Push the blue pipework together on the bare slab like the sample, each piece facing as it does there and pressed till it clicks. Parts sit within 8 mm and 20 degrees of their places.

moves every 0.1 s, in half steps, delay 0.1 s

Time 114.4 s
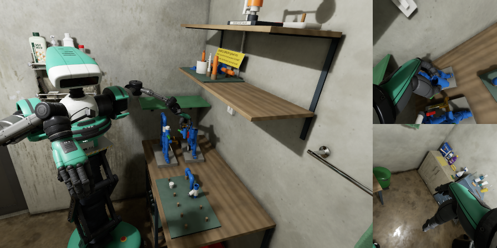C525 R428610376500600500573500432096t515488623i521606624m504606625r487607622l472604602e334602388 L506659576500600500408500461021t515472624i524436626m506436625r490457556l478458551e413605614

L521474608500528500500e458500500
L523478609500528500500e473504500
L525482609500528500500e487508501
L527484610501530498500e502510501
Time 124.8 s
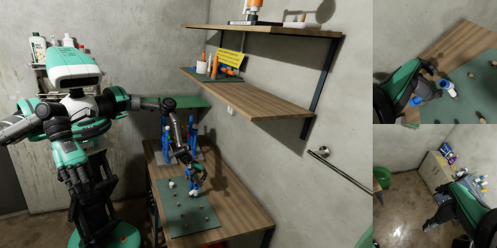C525 R428610376500600500573500432096t515488623i521606624m504606625r487607622l472604602e334602388 L527701491500600500405500469048t515485624i523422625m506421625r490460566l478461559e477616556

L499516496t500495500i500505500m500505500
L498532493
L498544493t500496500i500504500m500505500
L501544496t500496500i500504500m500505500
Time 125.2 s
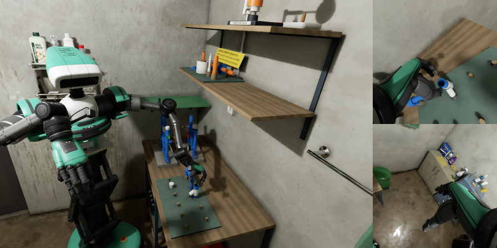C525 R428610376500600500573500432096t515488623i521606624m504606625r487607622l472604602e334602388 L526704490500600500405500469040t515481624i523426625m506426625r490460566l478461559e477617555

L500536500t500496500i500504500m500505500
L500524500t500496500i500504500m500505500e502502486
Lt500496500i500504500m500505500e503496490
L501502498t500496500i500504500m500505500
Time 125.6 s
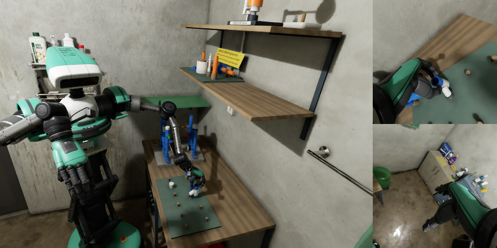C525 R428610376500600500573500432096t515488623i521606624m504606625r487607622l472604602e334602388 L526712490500600500405500469030t515476624i523431625m506432625r490460566l478461559e477620552

Lt500495500i500504500m500505500
Lt500501500i500504501m501500500
Li500504500
L499500502t500491498i500502499m500505498r500500499
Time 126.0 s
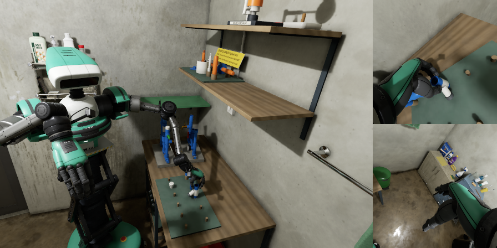C525 R428610376500600500573500432096t515488623i521606624m504606625r487607622l472604602e335603388 L526712490500600500405500469025t515475625i524435626m506435626r490460566l478461559e477619551

Lt501482496i499504498m499509497r500500497l500500498
Ll501500497
Li499505498r500500497
Lr500500497l501499498
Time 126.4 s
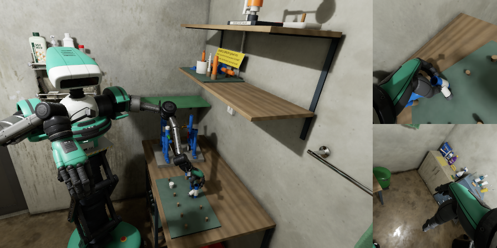C525 R428610376500600500573500432096t515488623i521606624m504606625r487607622l472604602e335603388 L526712490500600500405500469022t515473624i523435625m506435626r490460564l479460558e477619551

Lr500500497l501500498
L500492500r500500497l500500498
L500474500
L503452503r500499497l500500498
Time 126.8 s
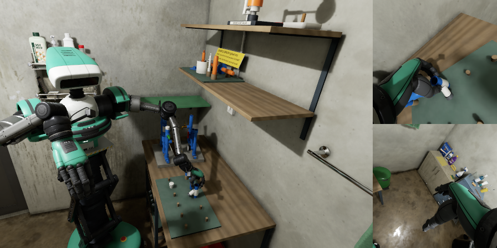C525 R428610376500600500573500432096t515488623i521606624m504606625r487607622l472604602e335603388 L526712490500600500405500469022t515473625i523436625m506435626r490460560l479460555e477619551

L509432513
L518418530t501484496i499506499m500509497l500499498
L527416551500502500500t501482495i499507498m500510496r499499498
L534418568500504500500t501480494i499508498m500511496l500499499
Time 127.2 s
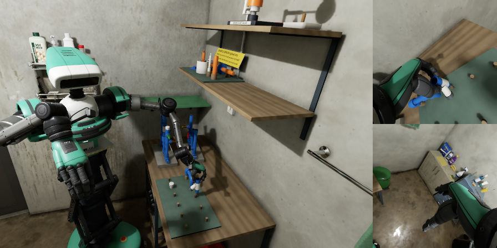C525 R428610375500600500573500432096t515488623i521606624m504606625r487607622l472604602e335603388 L528700493500600500405500469022t515473625i523435625m506435626r490459558l479460553e477615558

L537424580i499509497m500512495r500499499l500499499
L536428583r500498499
L533434587499502502500
L533436589500504500500
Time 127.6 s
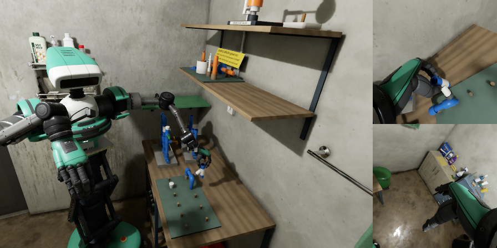C525 R428610376500600500573500432096t515488623i521606624m504606625r487607622l472604602e335603388 L535684507500600500404500471022t515472625i523436625m506435626r490458556l478458551e472610573

L530440592502504501500
L527442593
L526444597500502500500
L522444598500504500500
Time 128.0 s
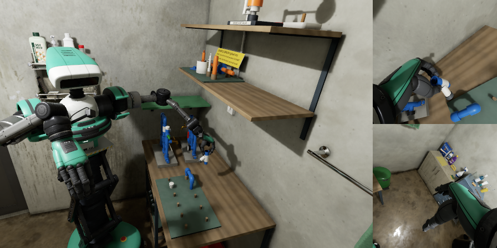C525 R428610376500600500573500432096t515488623i521606624m504606625r487607622l472604602e335603388 L541672526500600501404500473022t515472625i523436625m506435626r490457556l478458551e464608585

L516448603
L512450603500502500500
L509452605500502500500
Re499500502 L505454606500504500500e453510539
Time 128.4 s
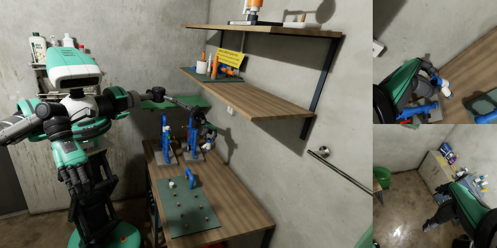C525 R428610376500600500573500432096t515488623i521606624m504606625r487607622l472604602e335603388 L545661546500600500403500475022t515473625i523436625m506435626r490457556l478458551e455608595

L499460606
L492462606500502500500
L487464609500502500500
L481468609500504500500e450512527
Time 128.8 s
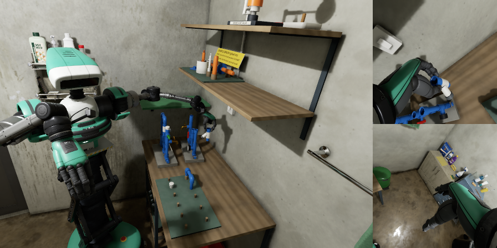C525 R428610376500600500573500432096t515488623i521606624m504606625r487607622l472604602e335603388 L545653567500600500403500477022t515472625i523436625m506435626r490457556l478458551e446610603

L475472609e451516525
L469476608500502500500e452514523
L465482606500502500500e448508522
L457490604e446516520
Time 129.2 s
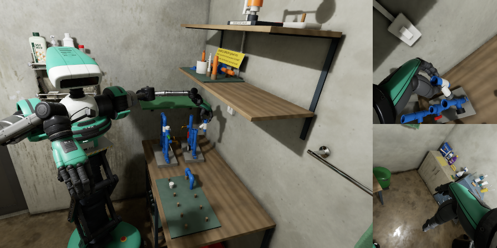C525 R428609376500600500573500432096t515488623i521606624m504606625r487607622l472604602e334602388 L541647589500600500402500479022t515472625i523436625m506435626r490457556l478458551e436612608

L454490603500504500500
L451496598
L453498591
L457502577502502501500
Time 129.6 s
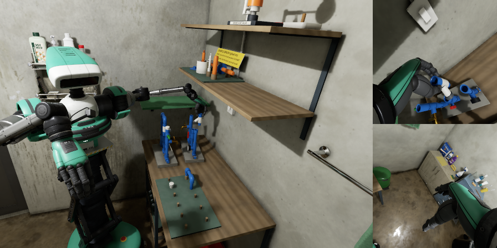C525 R428610376500600500573500432096t515488623i521606624m504606625r487607622l472604602e334602388 L531645612500600500402500481022t515472625i523436625m506435626r490457556l478458551e422615612

L466504561
L476504541
L488502519
hold
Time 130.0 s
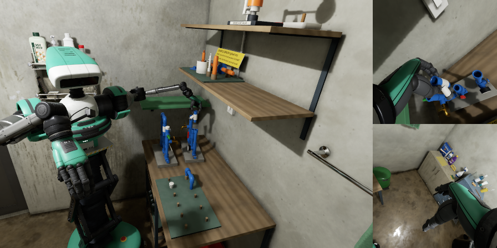C525 R428610376500600500573500432096t515488623i521606624m504606625r487607622l472604602e334602388 L525646623500600500402500482022t515472625i523436625m506435626r490457556l478458551e418616613

hold
hold
hold
L498512485501500502500
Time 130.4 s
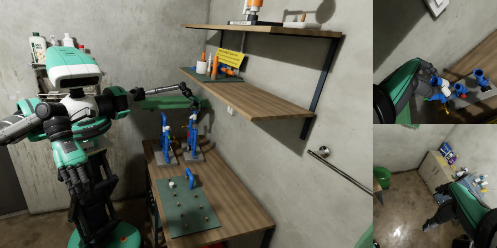C525 R428610376500600500573500432096t515488623i521606624m504606625r487607622l472604602e334602388 L524646623500600500402500482022t515472625i523436625m506435626r490457556l478458551e418616613

L496526472503500503500e494506500
L495540467505498504500e494508500
L497544476e492510500
L498540487e492508500
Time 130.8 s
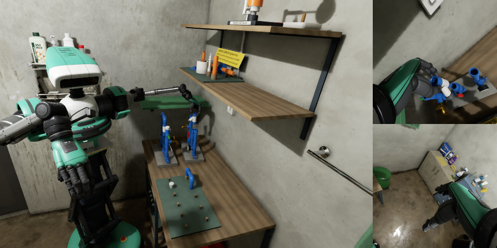C525 R428610376500600500573500432096t515488623i521606624m504606625r487607622l472604602e334602388 L524651619499600502402499482022t515472625i523436625m506435626r490457556l478458551e417617613

L499530496
L498526499
L500524500
L500526500
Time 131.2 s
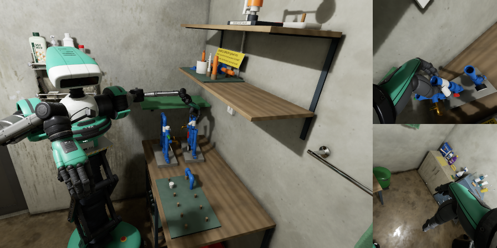C525 R428610376500600500573500432096t515488623i521606624m504606625r487607622l472604602e334602388 L523658618498600503402499481022t515472625i523436625m506435626r490457556l478458551e416618613

L500524500
L500516500
hold
hold
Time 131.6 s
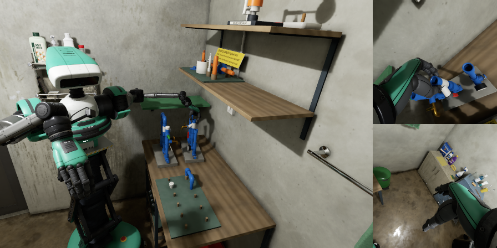C525 R428610376500600500573500432096t515488623i521606624m504606625r487607622l472604602e334602388 L523663618498600503402499481022t515473625i523436625m506435625r490457556l478458551e416619613

L498498499
hold
L498504499502500501500t502469488i498513496m499517493r500500501
L498512501t504461482i498517494m499521490
L498520501t504460481i498518493
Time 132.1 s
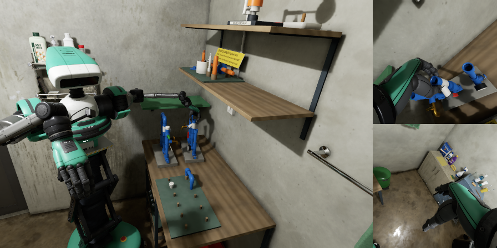C525 R428610376500600500573500432096t515488623i521606624m504606625r487607622l472604602e334602388 L523663618498600503402499481021t515472624i523436625m506435625r490457556l478458551e415619613

L499524504499500502500t504460481i497518493m498523489
L497530503r500500499
L498534506
L500536508t505461481m504521491
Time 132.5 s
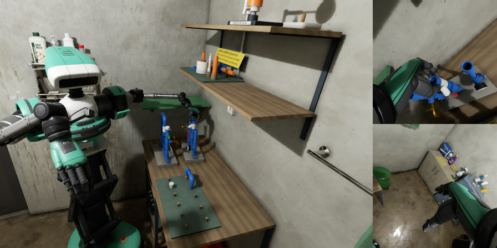C525 R427610375500600500573500432096t515488623i521606624m504606625r487607622l472604602e334602388 L523665617499600504402499482018t515470624i523439624m500436625r490457556l478458551e416619613

hold
L498530508498498506500
L498530506
hold
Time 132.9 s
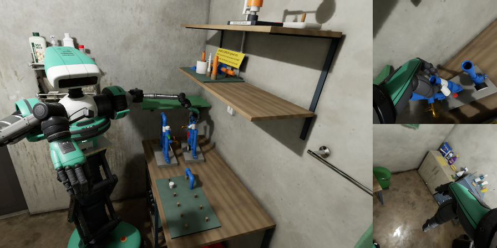C525 R427610375500600500573500432096t515488623i521606624m504606625r487607622l472604602e334602388 L523666618499600504402500481018t517470624i524438624m504435625r490457556l478458551e416619613

L498528506
L499512504499500502500
L500496500500500500500e494504500
L502494501e498506499
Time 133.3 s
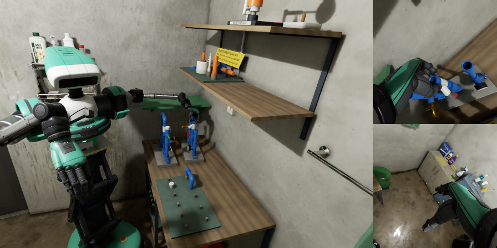C525 R427610375500600500573500432096t515488623i521606624m504606625r487607622l472604602e334602388 L523665618499600504402500481018t517470624i524438624m504435626r490457556l478458551e416619613

L500496500
hold
hold
hold
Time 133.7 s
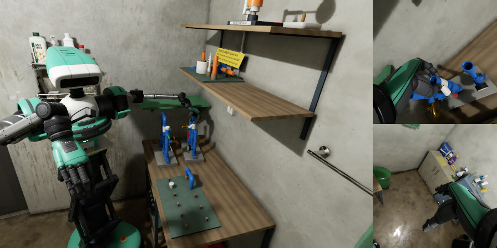C525 R428610376500600500573500432096t515488623i521606624m504606625r487607622l472604602e334602388 L523665618499600504402500481018t517470624i524438624m505435626r490457556l478458551e415619613

L501500498t502470487i498513495m501517492
Lt500489497i499505499m500506498
Lt500501500i500499500m499500500
Li500499500m499499500
L500502500t500501500i500498500m500498500
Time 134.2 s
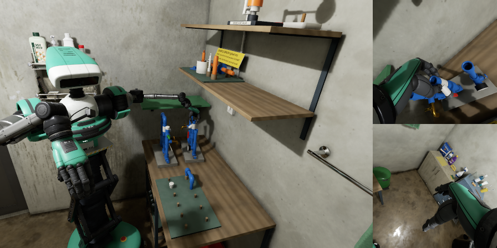C525 R428610376500600500573500432096t515488623i521606624m504606625r487607622l472604602e334602388 L523665618499600504402500481022t517472624i524436625m504433626r490457556l478458551e415619613

Lt500501500i500498500m501498500
Lt500506500i500494500m501495500r500501501l500501501
Lt499512499i500488500m501490499r500501502
Lt498512500i500487501m501490500r500502506l501502505
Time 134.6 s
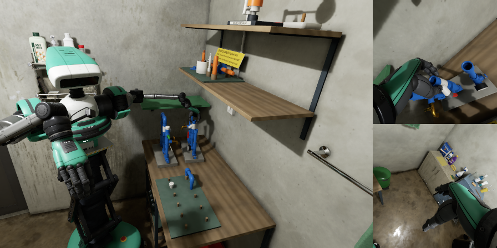C525 R428610376500600500573500432096t515488623i521606624m504606625r487607622l472604602e334602388 L523665618499600504402499481031t517476624i524431625m505429626r490458556l478459551e415619613

Li500492500m501493499r500501504l501501504
hold
Lr500502503l500500502
L498492499t499499500i499501500m500501500r500502503
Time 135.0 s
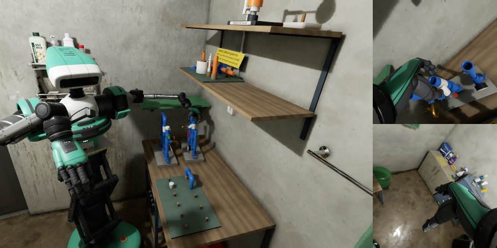C525 R428610376500600500573500432096t515488623i521606624m504606625r487607622l472604602e334602388 L523665618499600504402499481050t515486624i524421625m506420625r490460562l478460556e415619613

L498478499r500501503l500500502
L502460494l500500502
L507444481500502500500t500499500r500499501
L513442456500504500500r500499501
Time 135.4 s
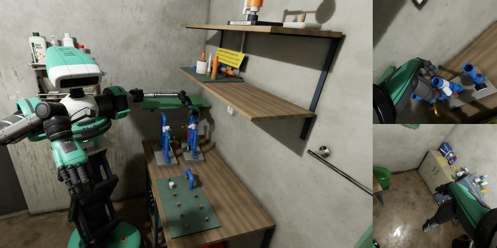C525 R428610376500600500573500432096t515488623i521606624m504606625r487607622l472604602e334602388 L523660617499600504402500481048t515485624i523422625m506421625r490461565l478460558e415618613

L520456425500504500500r500499501l501500501
L524478401500506500500e533492495
L523496390498506499500e533500493
L518510389498506499500e536498492
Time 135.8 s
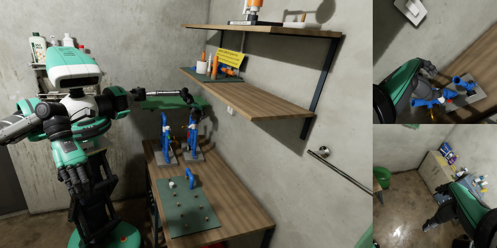C525 R428610376500600500573500432096t515488623i521606624m504606625r487607622l472604602e334602388 L527653602499600504401500485048t515485624i523422625m506422625r490460566l479460559e420616613

L511518391498506499500e531496492
L503526390500506500500e534494491
L498530391498506499500e532494490
L493536394498506499500e532498489
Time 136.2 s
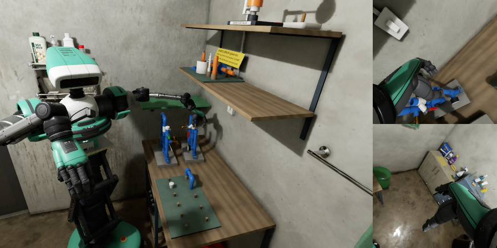C525 R428610376500600500573500432096t515488623i521606624m504606625r487607622l472604602e334602388 L529657579499600503401500488048t515485624i523422625m506422625r490460566l479460559e427615611

L486540396498508499500
L479544398
L474548403498506501500
L469552406498506499500
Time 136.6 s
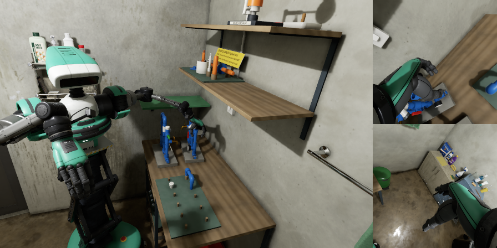C525 R428610376500600500573500432096t515488623i521606624m504606625r487607622l472604602e334602388 L526665559500600503400500492048t515485624i523422625m506422625r490460566l479460559e433614609

L464554408498508499500e534500483
L459556413
L455560418500506500500
L449562423500506500500
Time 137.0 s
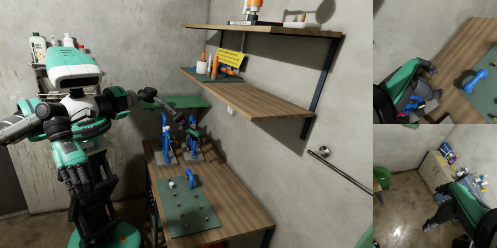C525 R428610376500600500573500432096t515488623i521606624m504606625r487607622l472604602e334602388 L519677540500600502400500497048t515485624i523422625m506422625r490460566l479460559e440613606

L446566426498508499500
L443568429498506501500
L442570435498506501500
L441570439498506499500
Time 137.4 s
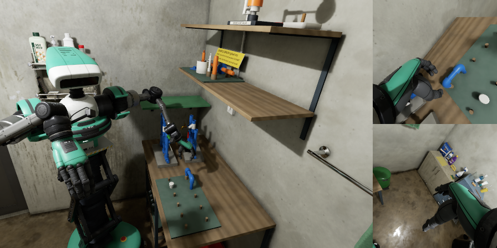C525 R428610376500600500573500432096t515488623i521606624m504606625r487607622l472604602e334602388 L506692524500600501400500502048t515485624i523422625m506422625r490460566l479460559e452611598

L439574443498506499500
L440574447498506499500
L445570453500506500500
L455562462500506500500
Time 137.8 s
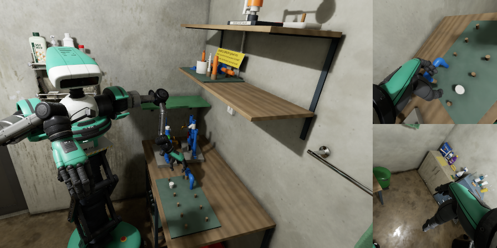C525 R428610376500600500573500432096t515488623i521606624m504606625r487607622l472604602e334602388 L496705515500600500400500505048t515485624i523422625m506422625r490460566l479460559e460611590

L467550470e529520458
L476534481e513524477
L488516492e505514489
Le501504496
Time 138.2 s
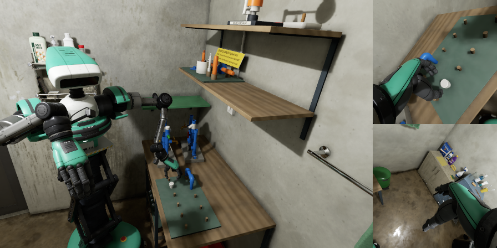C525 R428610376500600500573500432096t515488623i521606624m504606625r487607622l472604602e334602388 L489714509500600500400500507048t515485624i523422625m506422625r490460566l479460559e467615581

hold
L500500500
Lt500498500i500502500m500502500
L499516496t500495500i500504500m500504500
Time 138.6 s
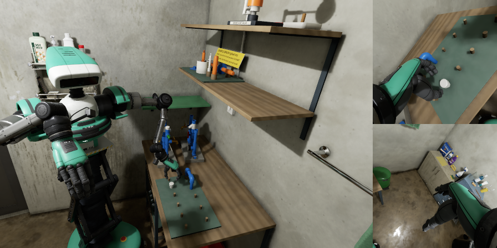C525 R428610376500600500573500432096t515488623i521606624m504606625r487607622l472604602e334602388 L489714509500600500400500507047t515485624i523422625m506422625r490460566l479460559e467616580

L500532494m500504500
L500542494t500496500i500504500m500504500
L499542496500502500500t500496500i500504500m500504500
L498534499t500496500m500504500
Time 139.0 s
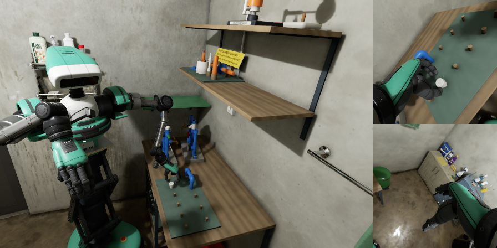C525 R428610376500600500573500432096t515488623i521606624m504606625r487607622l472604602e334602388 L489721508500600500400500507037t515479624i523427625m506427625r490460566l479460559e469618577

L499524502t500496500i500503500m500504500
L500512500t500496500i500503500m500504500e506502487
Lt500496500i500503500m500504500
Lt500499500i500503500m501504500
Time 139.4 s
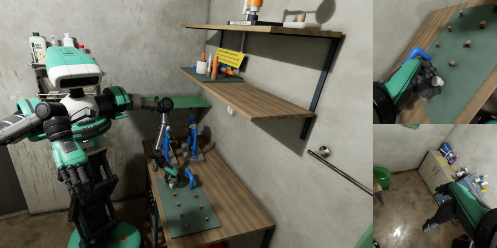C525 R428610376500600500573500432096t515488623i521606624m504606625r487607622l472604602e334602388 L489725508500600500400500508028t515475624i523431625m506432625r490460566l479460559e470620574

Lt500501500i500503501m501504501
Li500503500m500499500
Li500504500
Li500505500
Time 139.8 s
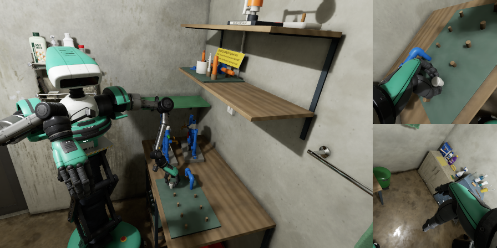C525 R428610376500600500573500432096t515488623i521606624m504606625r487607622l472604602e334602388 L489725508500600500400500508027t515476625i523435625m506434625r490460566l479460559e470620573

Lt500498500i501500500m500501500
Lt501491498i500501499m500504499r500500499l500500499
Lt501488498i499503499m500505499r500500497l500500497
Lt501490498i499505499
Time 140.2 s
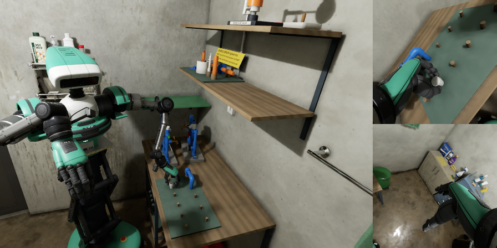C525 R428610376500600500573500432096t515488623i521606624m504606625r487607622l472604602e334602388 L489725508500600500400500508024t515474624i524435625m506434625r490460565l479460559e470620573

Lt501488497i499507498m500506498r500500497l501500497
Lt501487497r500500497
Lt501486497i499508498m500507498l500500498
Lr500500497l500500498
Ll500500498
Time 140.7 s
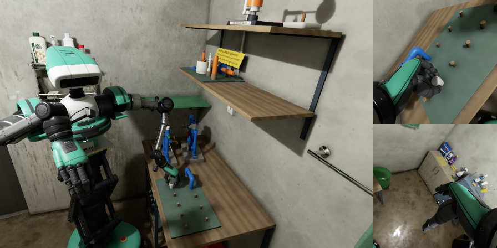C525 R428610376500600500573500432096t515488623i521606624m504606625r487607622l472604602e334602388 L489725508500600500400500508022t515473624i524436625m506435625r491460561l479460555e470620573

Lt501486496r500499497l500499498
hold
L500498500
L500484500r499499499l500499499
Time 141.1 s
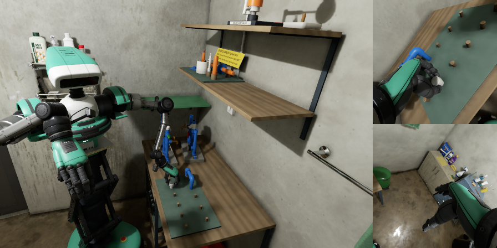C525 R428610376500600500573500432096t515488623i521606624m504606625r487607622l472604602e334602388 L489725508500600501400500508022t515473624i524436626m506435625r491459557l479459552e470620573

L501464502
L507440510
L512422524r500499499
L522414546500502500500
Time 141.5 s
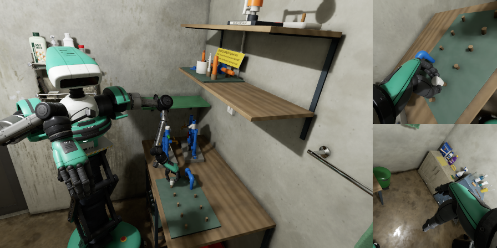C525 R428610376500600500573500432096t515488623i521606624m504606625r487607622l472604602e334602388 L490717509500600500400500508022t515473624i524436626m506435625r490458557l478458552e469617577

L531418567t502484496i498509497m499508497r500499499l500500499
L537424581500504500500t502482495i498510497m499509496
L540428586t502480494i498511496m500510496
L538430590e403478576
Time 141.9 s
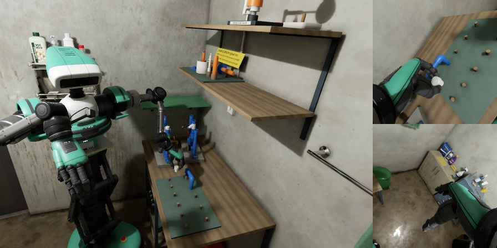C525 R428610376500600500573500432096t515488623i521606624m504606625r487607622l472604602e334602388 L496701523500600500401500510022t515473624i524437625m506436625r490457556l478458551e456610595

L538432590500502500500t502486497i499508498m500507498e403482563
L536436592500504500500i499507498m500506498
L535436594500504500500
L534436597500504500500t501485496i499508497m500507497
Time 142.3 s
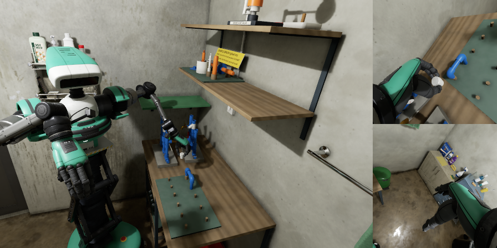C525 R428610376500600500573500432096t515488623i521606624m504606625r487607622l472604602e334602388 L504687541500600500401500512022t515473625i524437625m506435625r490457556l478458551e437606608

L534438597t501483495i498509497m500508497e434474520
L532440599500502500500t501485496i498508498m500507498e442476514
L530440598500504500500i499507498e449476510
L529440600t502486496e457476506
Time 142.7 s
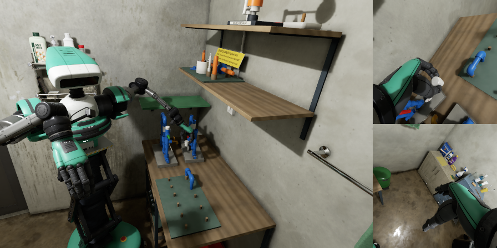C525 R428610376500600500573500432096t515488623i521606624m504606625r487607622l472604602e334602388 L510675560500600500401500514022t515473625i524437625m507435625r490457556l478458551e423600613

L527442600502504501500t502484495i499509497m499508496e463482504
L525444601t502485496i498508498m499507497e468488503
L522442602t502484496e474498503
L520444604500502500500t501485496e482508503
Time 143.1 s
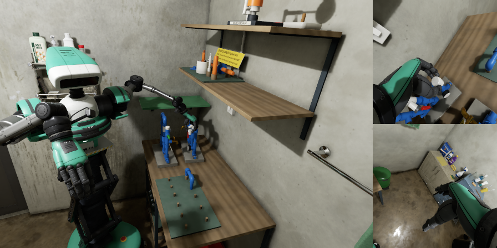C525 R428610376500600500573500432096t515488623i521606624m504606625r487607622l472604602e334602388 L516663580500600500401500516022t515473624i524437625m506436625r490457556l478458551e415596614

L518448605500504500500
L515450606500504500500t501483495i499509497m500507497
L515454608500504500500t502481495i498510497m500508497
L512456610t502480494i498510496m500509496
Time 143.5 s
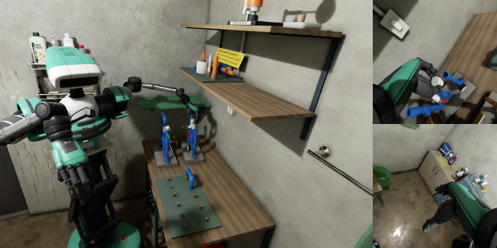C525 R428610376500600500573500432096t515488623i521606624m504606625r487607622l472604602e334602388 L520651604500600500402500519022t515473624i524437625m506436625r490457556l478458551e412599614

L510462611502504501500
L507470612
L507480614502504501500
L504492609
